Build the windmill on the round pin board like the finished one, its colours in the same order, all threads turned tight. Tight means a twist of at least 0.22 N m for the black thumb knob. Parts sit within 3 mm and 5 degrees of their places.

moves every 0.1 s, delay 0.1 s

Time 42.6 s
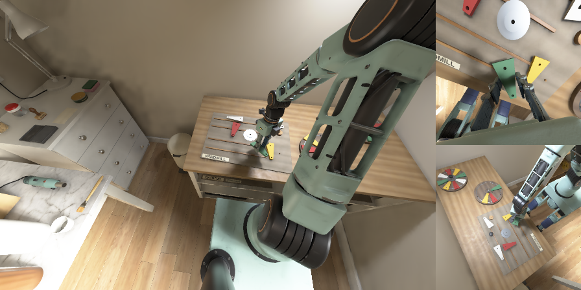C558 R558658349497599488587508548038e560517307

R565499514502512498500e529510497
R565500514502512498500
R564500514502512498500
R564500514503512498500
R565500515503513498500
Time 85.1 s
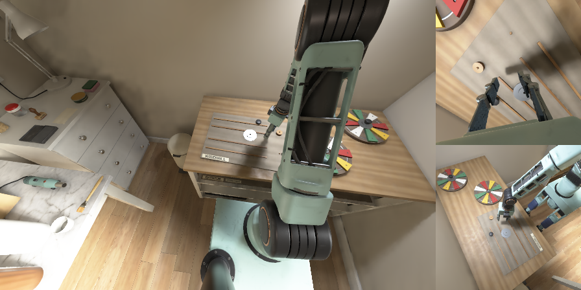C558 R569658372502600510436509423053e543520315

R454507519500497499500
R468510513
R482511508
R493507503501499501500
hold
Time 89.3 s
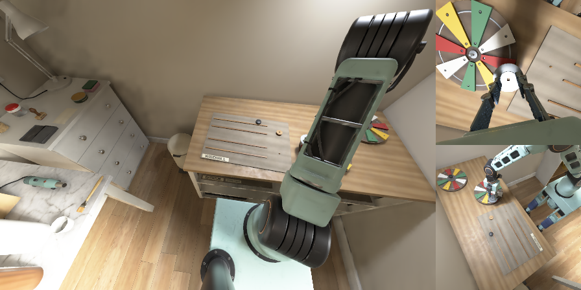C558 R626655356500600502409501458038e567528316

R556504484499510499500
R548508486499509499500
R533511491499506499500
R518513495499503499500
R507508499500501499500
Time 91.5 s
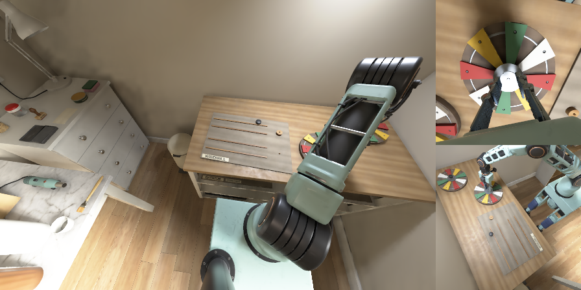C558 R651666349500600499404500473038e585545317

R500505500
R500505500
hold
hold
R500503500499501501510
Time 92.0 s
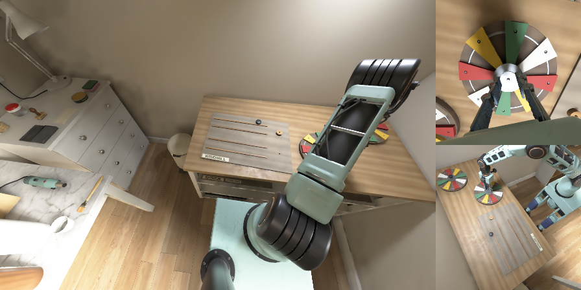C558 R651667349500600499404500473038e586546318

R500502500499501501509
hold
R500502500500500500500
hold
hold
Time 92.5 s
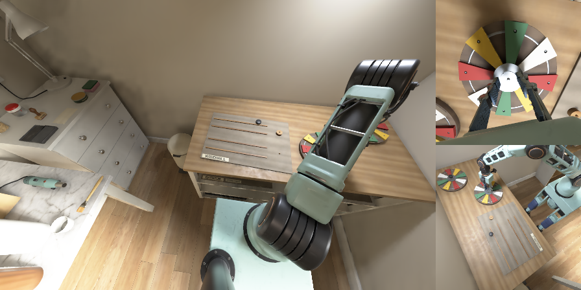C558 R651667349500600499404499474047e586547318

R499490500
R495478502500498500496
R479476512500491500497
R461484524500484500500
R448493533499480500500
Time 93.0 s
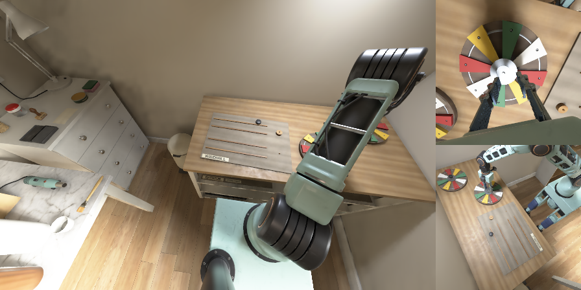C558 R645659352500600500406499465044e582541317

R443497536499478499500
R442500537500477499500
R443500536500477500500
R442500537500476500500
R443500536499477500500
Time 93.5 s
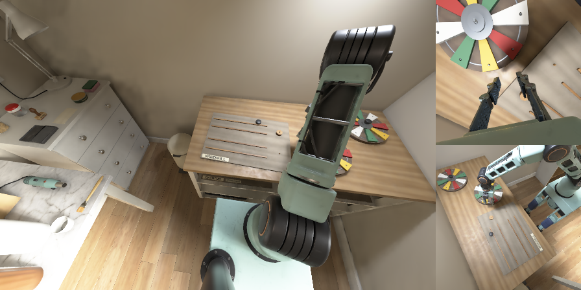C558 R615658372502600499429501430044e565535322

R443500536499477500500
R443501536500477500500
R442501536500477500500
R444501535500478499500
R449503533500480499500
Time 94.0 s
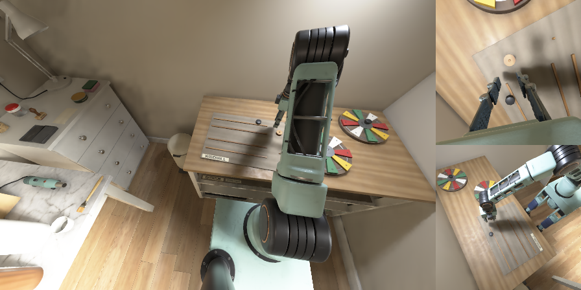C558 R584658392503600499466500406044e550537328

R456506528500482500500
R469509520500487500500
R481510512500492500500
R492507506
hold
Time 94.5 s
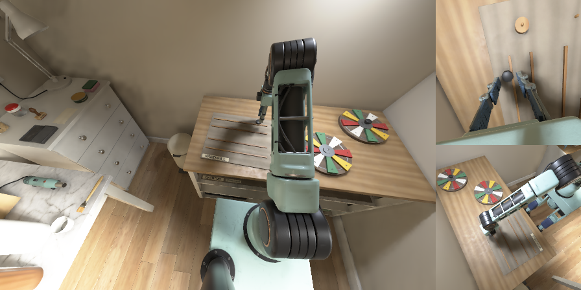C558 R566662403504600499490499400044e541544333

hold
hold
hold
R500507500501501501500
R499513501501502501500
R500515501501502500500
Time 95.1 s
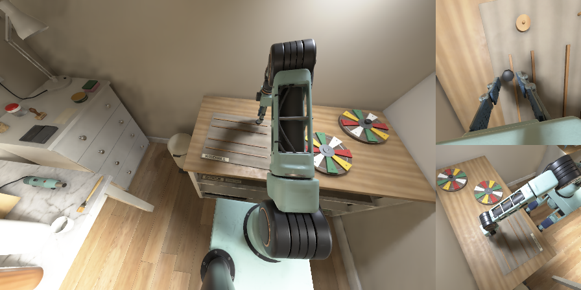C558 R566663404504600500489500401044e542545333

R500514501
R500512500
R500510501
hold
hold
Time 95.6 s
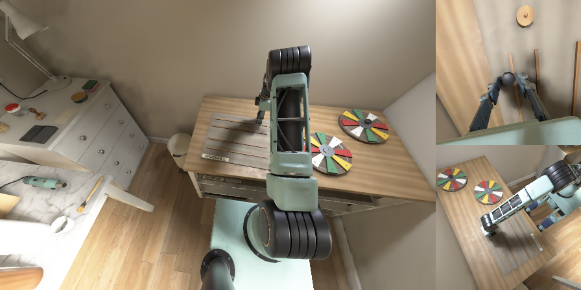C558 R566671404503600501488501401044e542549335

R500500500500500500460
R500500500500500500460
R500500500500500500460
R500500500500500500463
hold
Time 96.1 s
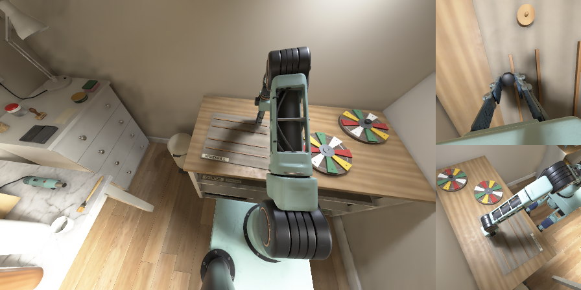C558 R566671404503600501488501401033e542549335

hold
hold
hold
R500488500
R503475498500498500500
R514465491500489500500
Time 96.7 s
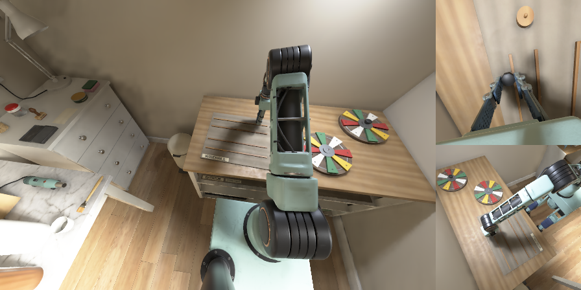C558 R566668404504600501488501401032e542548334

R527465482499477501500
R541475474498466501500
R549489468498459501500
R551498466499456501500
R551499467499456501500
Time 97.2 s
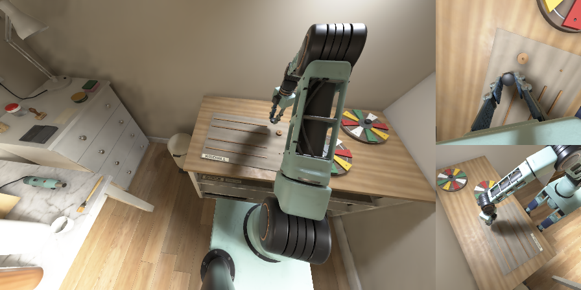C558 R585655392502600501542500409032e554535325

R552500467499455500500e545493477
R551500467499455500500
R552500467499455501500
R551500467500456501500
R551501467500456500500
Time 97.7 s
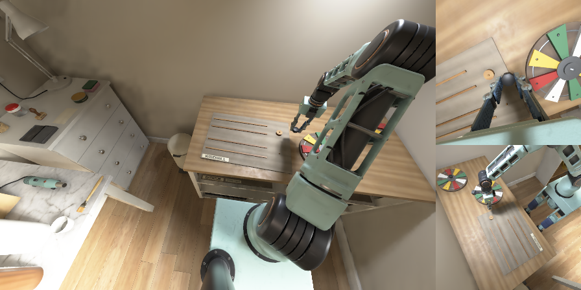C558 R613655374500600501596500471032e577531312

R550500467500455500500
R551500467500455500500
R551501468501457501500
R546503471501460501500
R540505474501465500500
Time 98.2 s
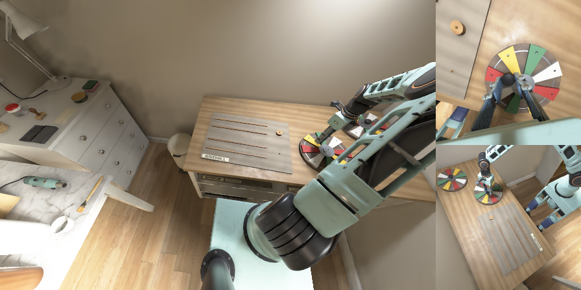C558 R640655356498600502587501550032e597535297

R529508481501474499500
R517510489500484499500
R508507495500492499500
hold
R500499500
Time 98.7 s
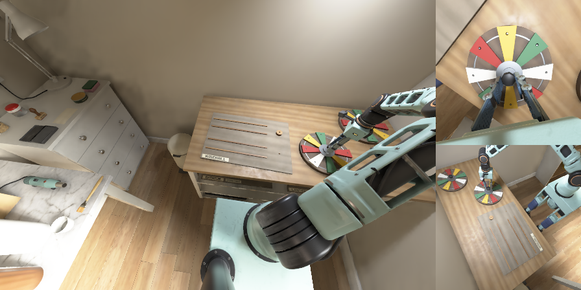C558 R651659348498600502565500576032e606541289

R500499501500500500500
hold
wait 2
R500501500
R500503502
R500505502500499499500
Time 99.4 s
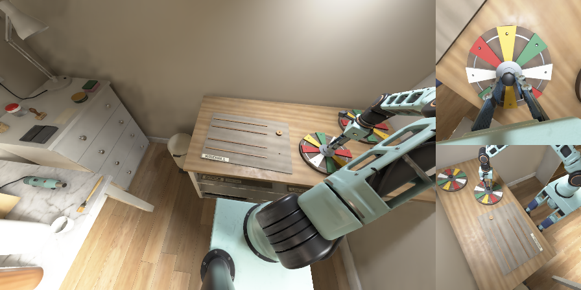C558 R651659348498600502565500576032e606541289

R500505502
R500505500
R500505500
R500504500
hold
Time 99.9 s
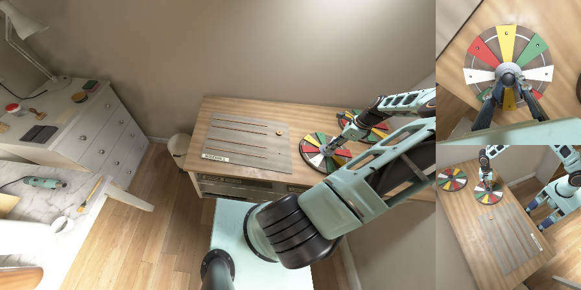C558 R651662349499600502564499577032e606542290

hold
R500504500500512500500
R499504500500526500500
R499504501500537500500
R499504501500546500500
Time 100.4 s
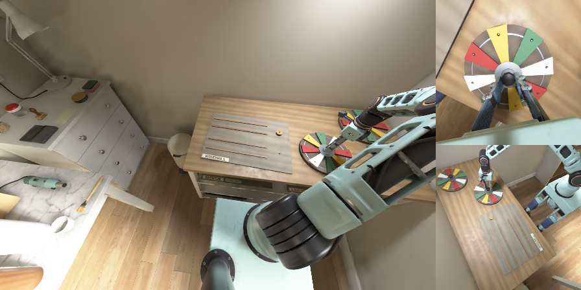C558 R651662349499600502581499558032e606541292

R499504501500552500500
R499504501500555500500
R499504501500556500500
R499504501500556500500
R499504502500556500500
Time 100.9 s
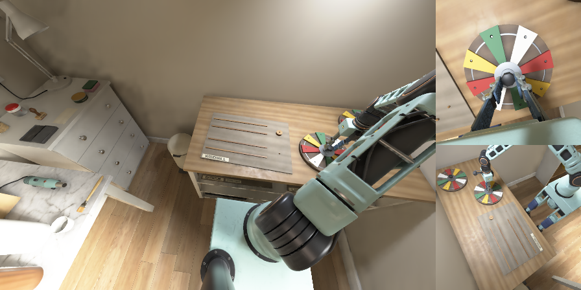C558 R651662349501600502594500466032e599539299

R499504502500557500500
R499504502500556500500
R499504502500555500500
R499504503500556500500
R499504503500557500500
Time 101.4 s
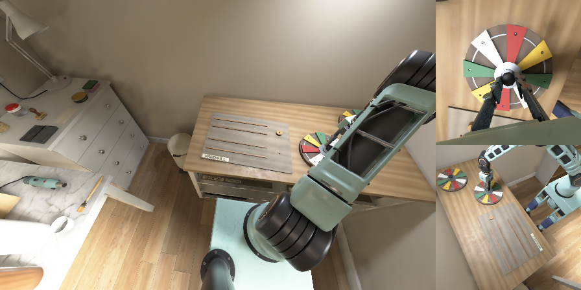C558 R651662349502600500518500402032e592539307

R499504503500557500500e491507513
R500503503500556500500
R500503503500556500500
R500503503500553500500
R500503503500541500500
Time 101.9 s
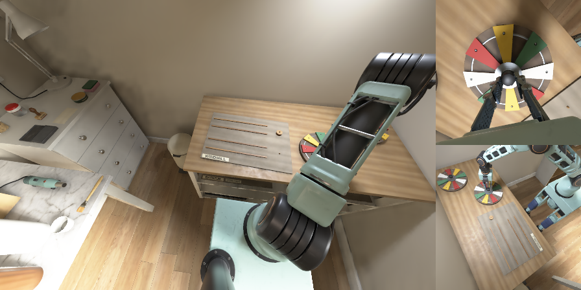C558 R651662349501600498425500434032e587542314

R500503503500527500500
R500503503500520500500
R500503503500519500500
R500503503500519500500
R500503503500521500500
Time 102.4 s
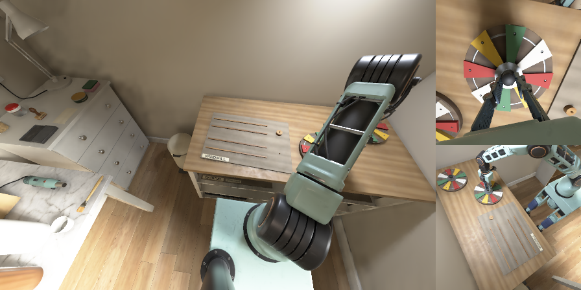C558 R651662349500600498403500477032e584544318

R500503503500531500500
R500503503500542500500
R500503503500540500500
R500503503500532500500
R500503503501518500500
